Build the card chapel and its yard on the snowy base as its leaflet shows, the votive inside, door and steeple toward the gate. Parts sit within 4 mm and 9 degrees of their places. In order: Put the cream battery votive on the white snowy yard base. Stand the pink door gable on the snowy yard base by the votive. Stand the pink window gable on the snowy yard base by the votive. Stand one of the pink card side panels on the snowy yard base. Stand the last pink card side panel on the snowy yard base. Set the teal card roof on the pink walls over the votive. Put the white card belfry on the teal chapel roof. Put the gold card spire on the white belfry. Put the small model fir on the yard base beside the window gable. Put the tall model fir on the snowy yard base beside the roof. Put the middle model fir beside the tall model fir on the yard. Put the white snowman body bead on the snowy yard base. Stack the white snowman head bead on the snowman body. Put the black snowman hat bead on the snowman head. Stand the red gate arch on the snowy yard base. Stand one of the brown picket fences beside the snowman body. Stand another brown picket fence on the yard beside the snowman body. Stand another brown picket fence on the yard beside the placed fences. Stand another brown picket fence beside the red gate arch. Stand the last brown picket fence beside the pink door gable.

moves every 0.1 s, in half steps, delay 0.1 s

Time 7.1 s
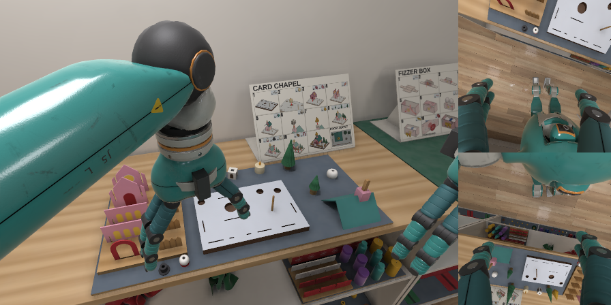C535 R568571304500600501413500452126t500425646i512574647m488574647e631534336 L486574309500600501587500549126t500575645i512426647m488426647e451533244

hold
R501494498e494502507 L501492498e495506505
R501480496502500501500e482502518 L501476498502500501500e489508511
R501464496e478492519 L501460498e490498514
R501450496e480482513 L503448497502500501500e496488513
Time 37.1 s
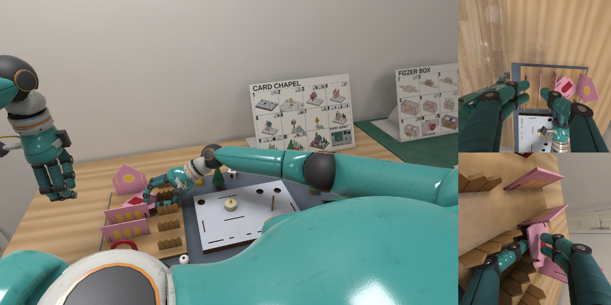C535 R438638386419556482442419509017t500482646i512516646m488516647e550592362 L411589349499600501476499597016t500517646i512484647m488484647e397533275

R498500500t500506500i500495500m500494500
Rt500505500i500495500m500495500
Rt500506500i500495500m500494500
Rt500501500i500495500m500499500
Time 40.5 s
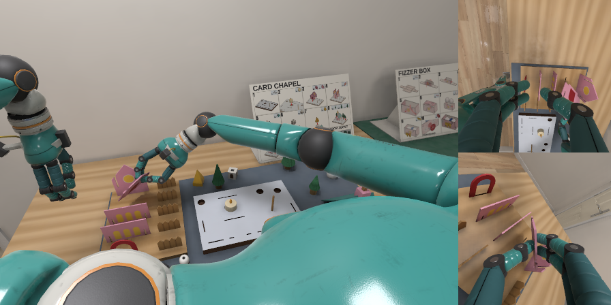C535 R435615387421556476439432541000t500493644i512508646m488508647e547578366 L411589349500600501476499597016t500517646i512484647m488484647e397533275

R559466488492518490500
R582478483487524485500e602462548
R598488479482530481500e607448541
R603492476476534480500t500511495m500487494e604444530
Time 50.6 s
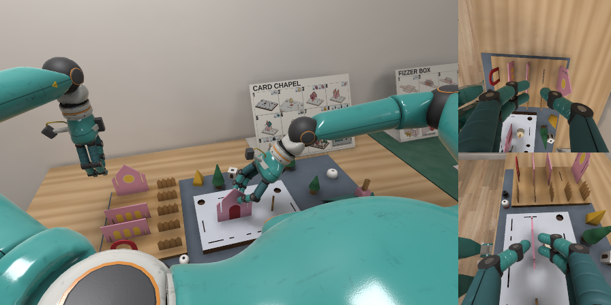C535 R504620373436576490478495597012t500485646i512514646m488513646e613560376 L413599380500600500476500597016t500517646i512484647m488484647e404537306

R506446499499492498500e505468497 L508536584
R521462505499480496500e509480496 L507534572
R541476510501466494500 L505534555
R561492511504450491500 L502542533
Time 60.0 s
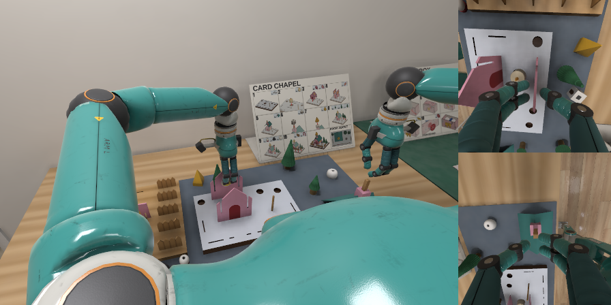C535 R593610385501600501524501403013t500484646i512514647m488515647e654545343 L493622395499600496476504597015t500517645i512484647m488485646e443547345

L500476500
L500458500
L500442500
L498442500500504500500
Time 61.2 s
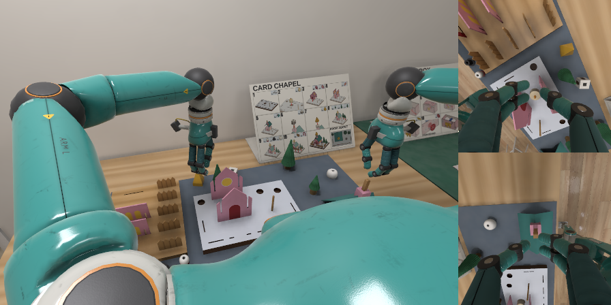C535 R593610385501600501524501403013t500484646i512514647m488515647e654545343 L476609390497600498540503592015t500517645i512484647m488484646e430541337

L449512483500574500500e462502472
L448512485500576500500e464502471
L448510485500576500500e464506471
L450508484500574500500e466506469
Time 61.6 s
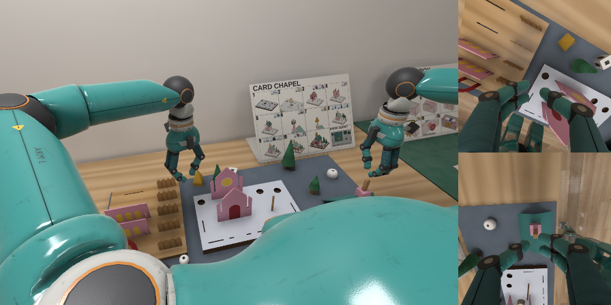C535 R593610385501600501524501403013t500484646i512514647m488515647e654545343 L464611386496600499583504555015t500517645i512484647m488484646e421543330

L450514484498574500500e466508469
L452508486499576498500
L450512484498576500500
L450510486500574500500
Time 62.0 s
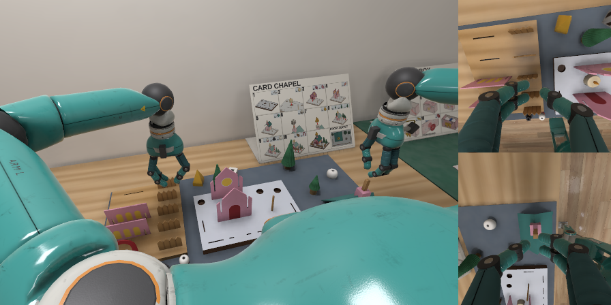C535 R593610385501600501524501403013t500484646i512514647m488515647e654545343 L453614383497600500600503501015t500517645i512484647m488484646e413544323

L449512483500574500500
L447512483500574500500
L444512484498576500500
L442512484498576500500
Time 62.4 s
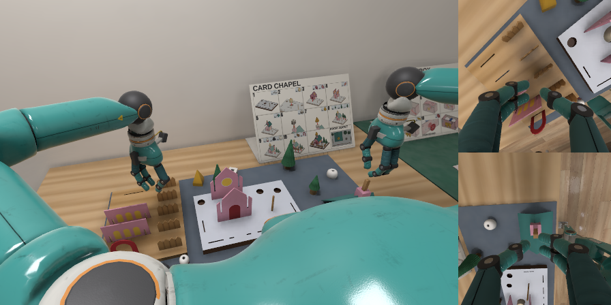C535 R593610385501600501524501403013t500484646i512514647m488515647e654545343 L442616379497600502585504447015t500517645i512484647m488484646e407546315

L441512481500574500500e477498459
L439514481500572500500
L439516481500564500500
L450520486500550500500
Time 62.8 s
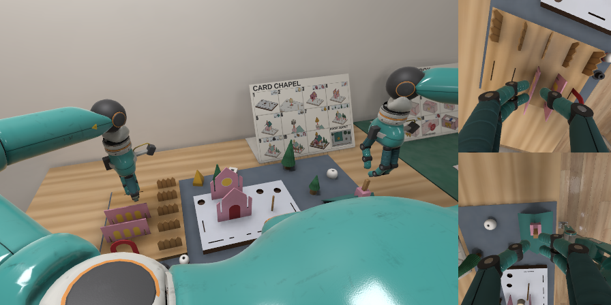C535 R593610385501600501524501403013t500484646i512514647m488515647e654545343 L428619375498600503545504411015t500517645i512484647m488484646e402547307

L469522490500534500500
L486518497500520500500
L496508499
hold
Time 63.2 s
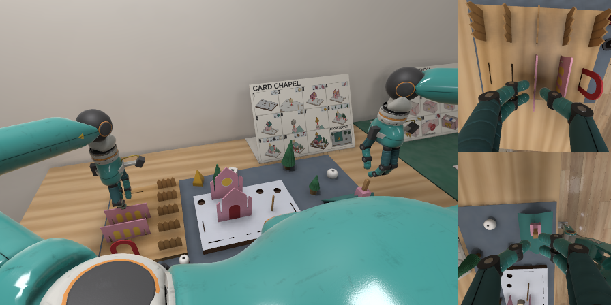C535 R593610385501600501524501403013t500484646i512514647m488515647e654545343 L422623374499600504524504403015t500517645i512484647m488484646e399549302

hold
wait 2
L500506500
L498514500
L498516500
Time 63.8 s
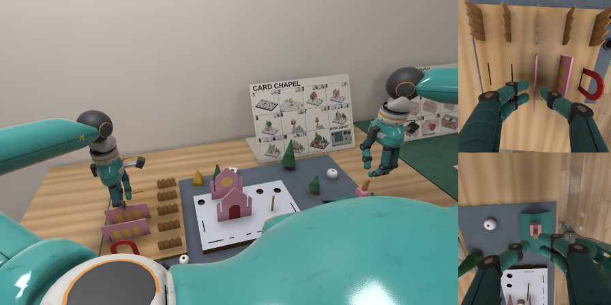C535 R593610385501600501524501403013t500484646i512514647m488515647e654545343 L422624374499600504524504403015t500517645i512484647m488484646e399549302

L498516500
L500520500
L500522500
L500520500
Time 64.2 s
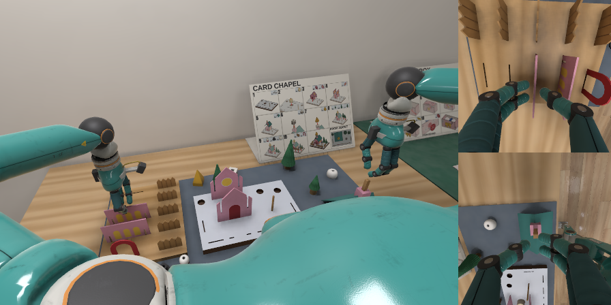C535 R593610385501600501524501403013t500484646i512514647m488515647e654545343 L422628373499600503524504403015t500517645i512484647m488484646e399551303

L500518500
L500514500
L500508500
hold
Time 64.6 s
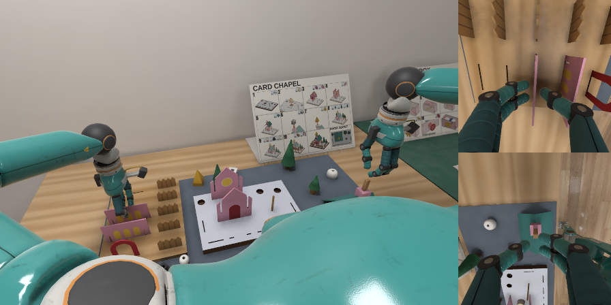C535 R593610385501600501524501403013t500484646i512514647m488515647e654545343 L422632373499600503524504403015t500517645i512484647m488484646e399553303

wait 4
Lt500496500i500506499m500504500
hold
Lt500496500i500506500m500504500
Lt500496500i500504500m500505500
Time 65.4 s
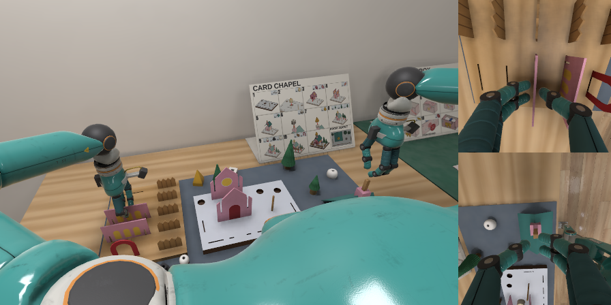C535 R593610385501600501524501403013t500484646i512514647m488515647e654545343 L422632373499600504524504403010t500514645i512487646m488487646e399553303

Lt500496500i500504500m500505500
Lt500496500i500505500m500505500
Lt500496500i500505500m500505500
Lt500501500i500501500m500501500
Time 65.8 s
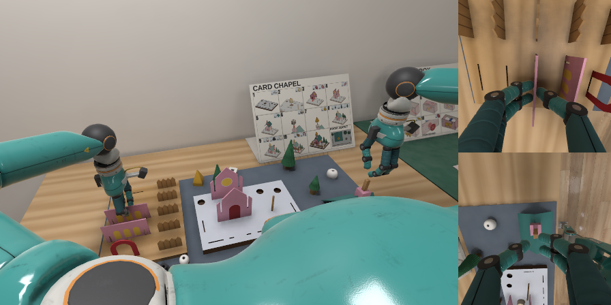C535 R593610385501600501524501403013t500484646i512514647m488515647e654545343 L422632373499600504524504403001t500510645i512491647m488491647e399553303

Lt500495498i500504498m500504498
Lt500489495i500508496m500508496
Lt500485493i500511495m500511495
Li500511495
Lt500486493i500512495m500511495
hold
L500494500
L500484498
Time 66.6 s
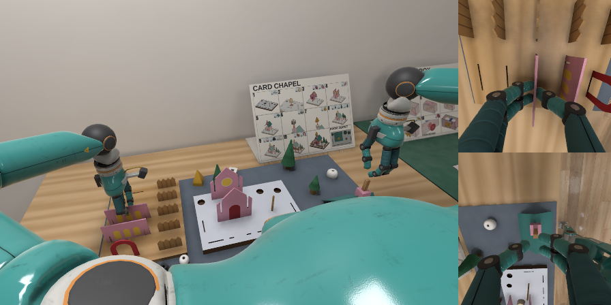C535 R593610385501600501524501403013t500484646i512514647m488515647e654545343 L422632373499600504524504403000t500508645i512493647m488493646e399553303

L502470500500498500500
L504458501500494500500
L516446502500486500500
L532440506500478500500e508470508
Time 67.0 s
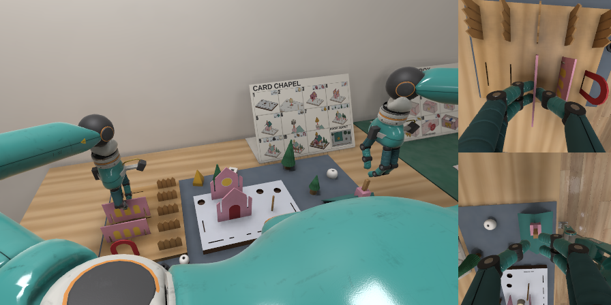C535 R593610385501600501524501403013t500484646i512514647m488515647e654545343 L423625373499600504527504404000t500508645i512493647m488493646e399550303

L551438509500472500500
L571442511500464500500
L585452515500458500500
L593458515498454500500
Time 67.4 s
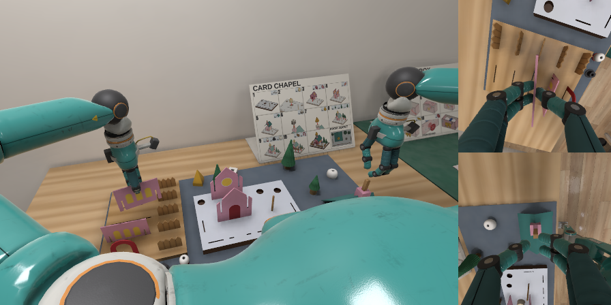C535 R593610385501600501524501403013t500484646i512514647m488515647e654545343 L436612376498600504550504413000t500508645i512493647m488493646e402544306

L595462515498450500500
L595464515500448500500e542476554
L595464515500448500500
L595464515500446500500
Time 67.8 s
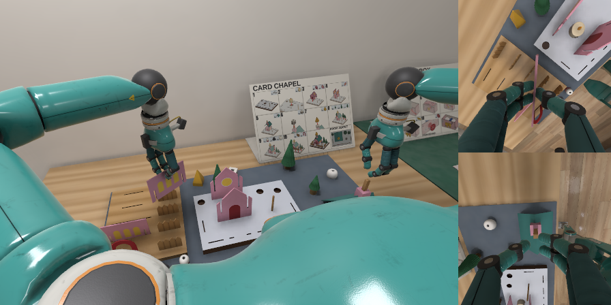C535 R593610385501600501524501403013t500484646i512514647m488515647e654545344 L457603379497600503578504438000t500508645i512493647m488493646e410540318

L595464515502446500500
L595466515502446500500
L595466515500448500500
L595468515500450500500
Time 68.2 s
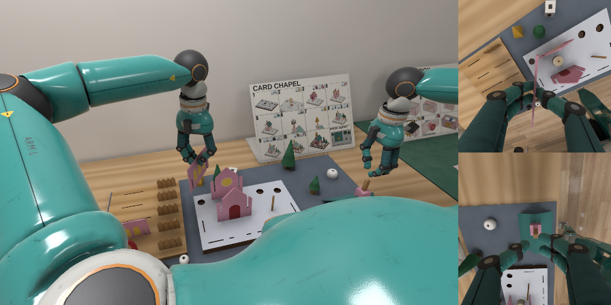C535 R593610385501600501524501403013t500484646i512514647m488515647e654545343 L478595382496600502596504474000t500508645i512493647m488493646e423536330

L591476514500456500500e573476539
L581490514500462500500
L569506513500470500500
L555522509500476500500
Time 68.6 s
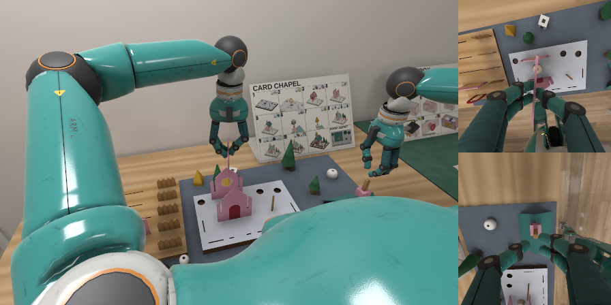C535 R593610385501600501524501403013t500484646i512514647m488515647e654545343 L497591385495600500600505505000t500508645i512493647m488493646e439531339

L540536506502480500500
L524548504502482499500
R500500500 L512546503500484498500
L504536499500490500500
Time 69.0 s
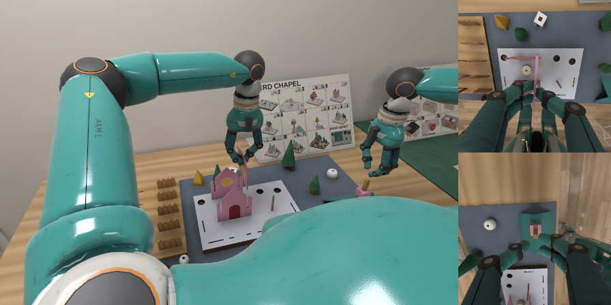C535 R593610385501600501524501403013t500484646i512514647m488515647e654545343 L505600387496600500598504521000t500508645i512493647m488493646e446535343

L502524500500496500500
hold
hold
hold
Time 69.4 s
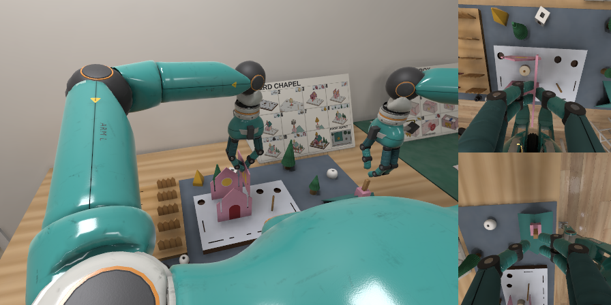C535 R593610385501600501524501403013t500484646i512514647m488515647e654545343 L505604387496600499597504524000t500508645i512493647m488493646e447538344

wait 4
L499504498501498502500
L499508498
L500512498500498502500
L500516498
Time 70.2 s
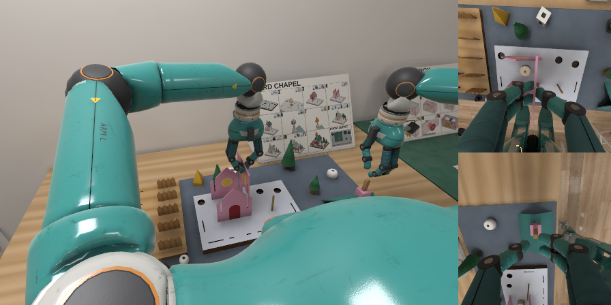C535 R593610385501600501524501403013t500484646i512514647m488515647e654545343 L505605386495600500597505525000t500508645i512493647m488493646e447538344

L500520500
L500524500
L500528500
L500530500
